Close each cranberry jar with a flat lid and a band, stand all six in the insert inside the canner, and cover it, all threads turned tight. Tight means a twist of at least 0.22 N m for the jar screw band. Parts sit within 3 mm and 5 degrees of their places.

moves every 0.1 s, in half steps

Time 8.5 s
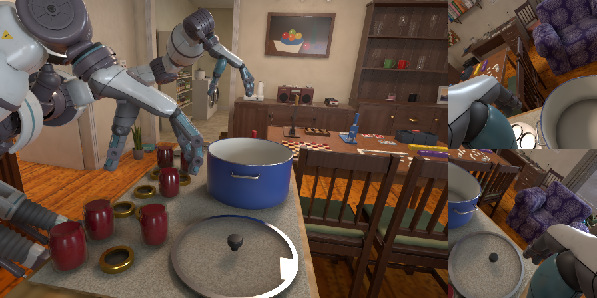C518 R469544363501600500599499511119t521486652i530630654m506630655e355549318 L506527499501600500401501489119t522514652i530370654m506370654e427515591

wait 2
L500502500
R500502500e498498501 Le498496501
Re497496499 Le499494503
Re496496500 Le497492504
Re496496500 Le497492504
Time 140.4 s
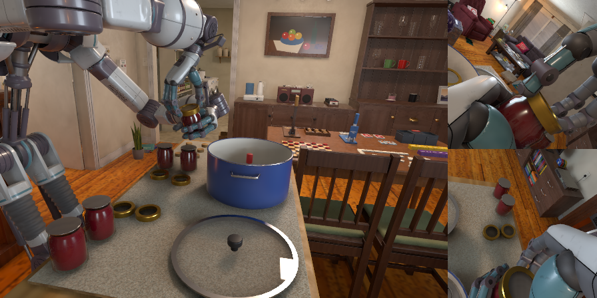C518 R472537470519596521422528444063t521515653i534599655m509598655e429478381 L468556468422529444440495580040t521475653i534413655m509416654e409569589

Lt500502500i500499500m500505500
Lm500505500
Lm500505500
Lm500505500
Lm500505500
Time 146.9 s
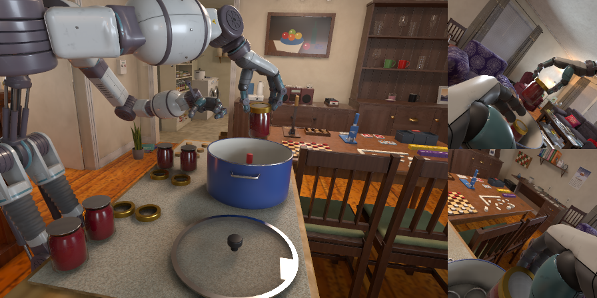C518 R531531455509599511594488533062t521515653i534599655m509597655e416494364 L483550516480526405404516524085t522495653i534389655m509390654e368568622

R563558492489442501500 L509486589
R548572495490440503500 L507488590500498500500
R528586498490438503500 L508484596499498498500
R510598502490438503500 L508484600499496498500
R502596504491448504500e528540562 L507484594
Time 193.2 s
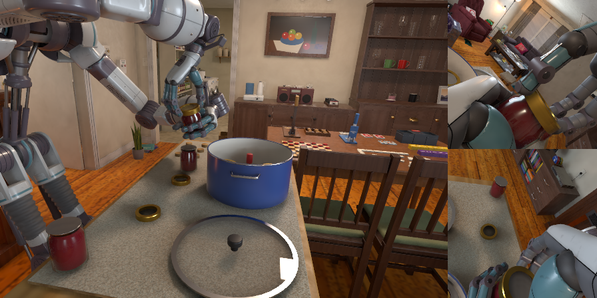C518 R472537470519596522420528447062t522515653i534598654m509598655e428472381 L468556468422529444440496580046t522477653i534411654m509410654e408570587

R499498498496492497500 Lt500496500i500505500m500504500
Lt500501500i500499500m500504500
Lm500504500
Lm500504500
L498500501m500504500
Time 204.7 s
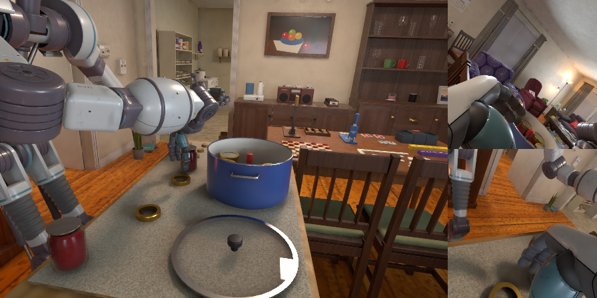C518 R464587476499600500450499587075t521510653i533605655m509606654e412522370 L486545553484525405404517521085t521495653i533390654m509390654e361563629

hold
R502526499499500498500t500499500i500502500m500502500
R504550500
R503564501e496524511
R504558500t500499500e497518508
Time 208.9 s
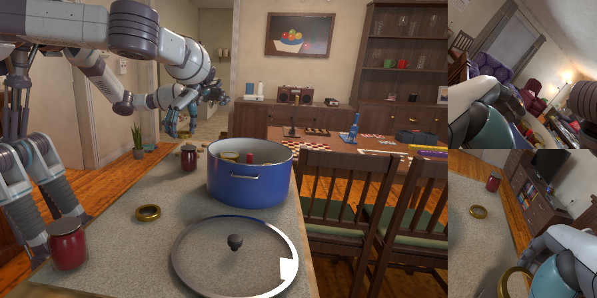C518 R462567505501600500427500431066t521514654i534601655m509601654e444487428 L486544553484525405404517521085t521495653i533390654m509390654e361563629

R494490538500472500500e505482547
hold
R501502497500498500500
hold
hold
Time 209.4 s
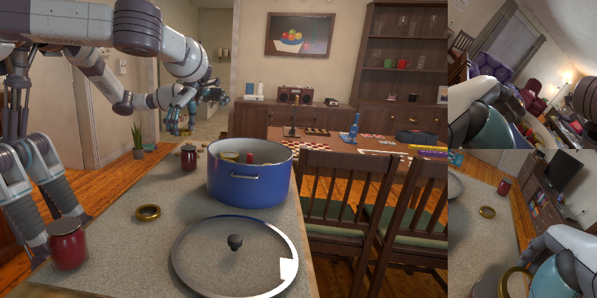C518 R461566510500600499437500422066t521514654i534601655m509601654e445484434 L486545552484525405404517521085t521495653i533390654m509390654e361563629

hold
hold
R517518490t501507499
R533538480503500501500
R534554479
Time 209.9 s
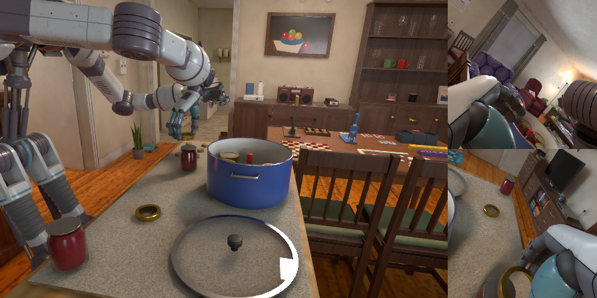C518 R466571507500600500437500423066t522514653i534601655m509601654e444487433 L486545553484525405404517521085t521495653i533390654m509390654e361563629

R525556483e498526501
R514548491
R505532497
R498522501
R498516501
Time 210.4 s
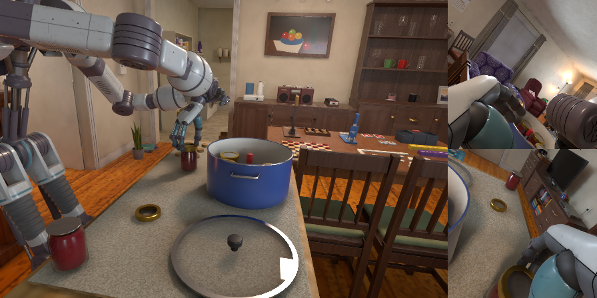C518 R468581506500600500437500422066t522515653i534601655m509601654e444492433 L486544553484525405404517521085t521495653i533390654m509390654e361563629

hold
hold
hold
hold
R502504504500526500500t500509500i499494500m500494500
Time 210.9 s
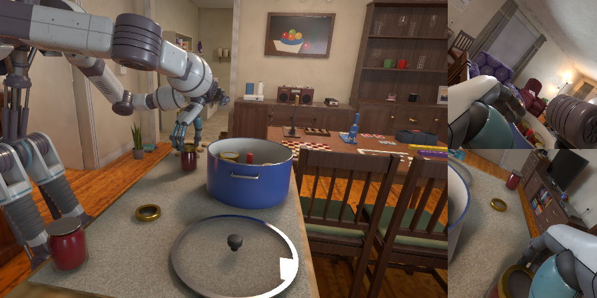C518 R468581506500600500436500423065t522515653i534602655m509601654e444493434 L486545553484525405404517521085t521495653i533390654m509390654e361563629

R502504504500556500500t501519498i498490498m500489498e497520484
R504506503502582499500t502530495i498484498m500484497
R504506503502598499500t502531495i498483498m500484497e491532449
R504506503500608500500t502532494i498482498m500483496
R504506503500610500500e484526419
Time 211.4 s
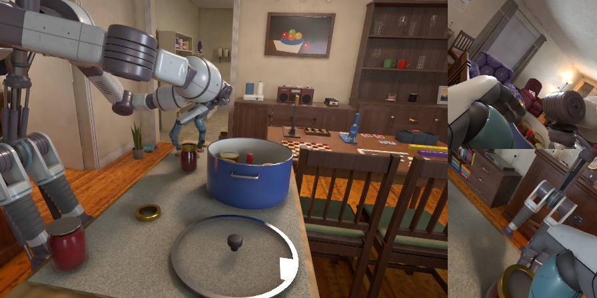C518 R469582506501600499400501495063t523516653i534601654m509599654e442500424 L486544553484525405404517521085t521495653i533390654m509390654e361563629

R503506501502608499500t501532494
R503506501502608499500m500484497e471516394
R502506499503610501500e467510389
R502508499504608500500
R502508499504604500500e462496396
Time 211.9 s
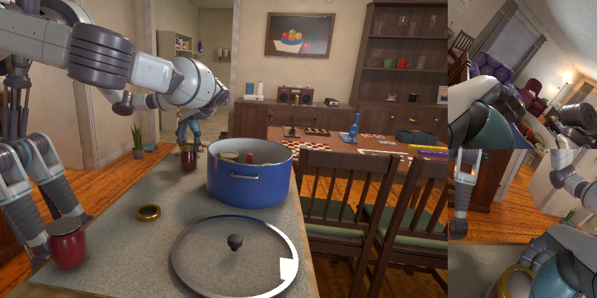C518 R469582506501600498432502573063t522516653i534600654m509599654e435502398 L486545553484525405404517520085t521495653i533390654m509390654e361564629

R502508499502600499500e464478411
R500508500502588499500e472468432
R501508502504572498500e481464451
R501508502504562498500e492446470
R502508499502556499500e501428488
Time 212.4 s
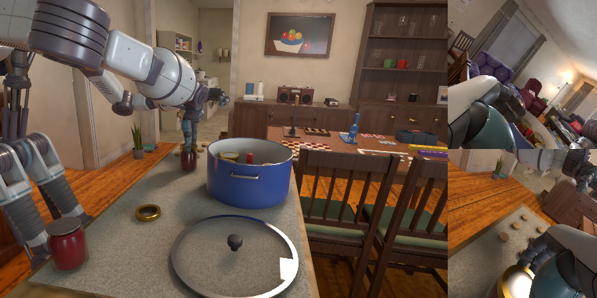C518 R470582505500600499505501600063t522515653i534600654m509598654e430491383 L486544552484525405404517521085t521495653i533390654m509390654e361564629

R502508499502552499500e505422502
R502508499502546499500e508430512
R502508499500544500500e503458507
R502508499500544500500e496498495
R502508499500546500500
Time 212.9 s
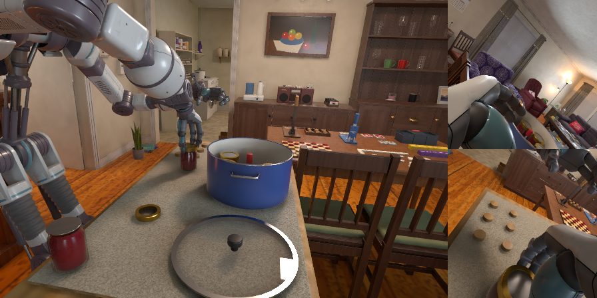C518 R469582505500600499545501589063t522515653i534600654m509598654e431477384 L486544553484525405404517521085t521495653i533390654m509390654e361563629

R501510497500554500500
R501510497499564498500
R503508496499572498500e490584494
R502508499499586498500e501580517
R502508499499598498500e512576543
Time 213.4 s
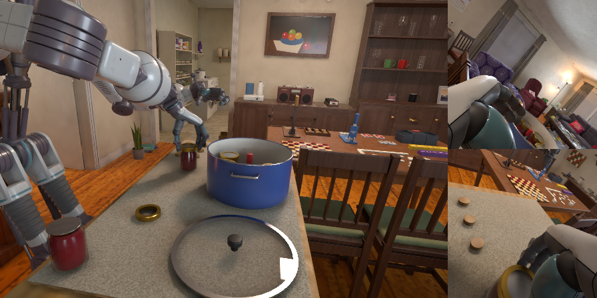C518 R469582505499600500590501544063t522515653i534599654m509598654e428496381 L486544553484525405404517521085t521495653i533390654m509390654e361563629

R502508499498604496500e520570566
R502508499496606497500e527564585
R500508500497594499500e525556585
R497508499497574499500e519546573
R496506497496544500500
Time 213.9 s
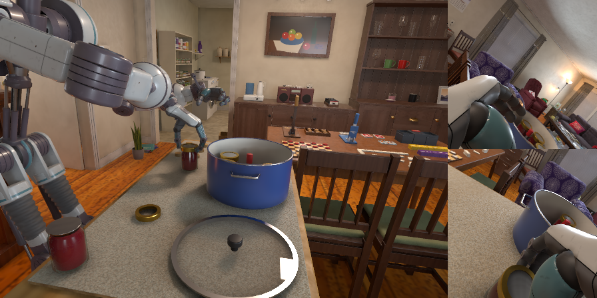C518 R469582505500600502596501471063t522515653i534599654m509598654e433511398 L486545553484525405404517521085t521495653i533390654m509390654e361564629

hold
hold
R501506497
R500504496 Li500499500m500499500
R502484481 Lt500501500i500498500m500498500
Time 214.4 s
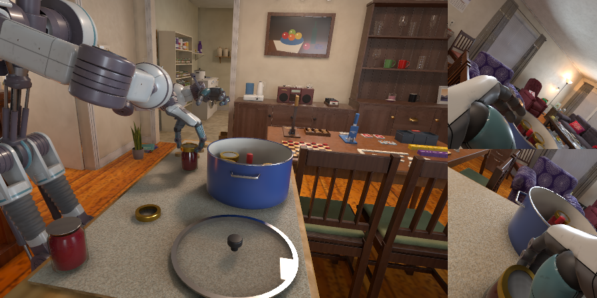C518 R469582505500600500593500464063t522515653i534600654m509598654e434512401 L486545553484525405404517521085t521495653i533390654m509389654e361564629

R506460462
R510428442e488452443
R509406431e483438433
R508398428e476436427
R507406430500494500500e471440425 L498502496
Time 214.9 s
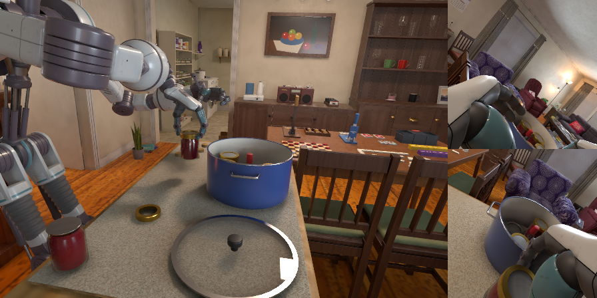C518 R471562488500600500593500464063t521516653i534600655m509599654e430501386 L486544552484525405404517520087t521496653i533388654m509388654e361563629

R507428446503470496500e459448413 L504504467501508502500
R507454463507442492500e443460399 L509506431504516505500
R506468471508424489500e426470391 L514502396507526505500
R504470471507414488500e414472390 L516502375508536507500
R503468474508412485500e412472400 L518500367509540509500
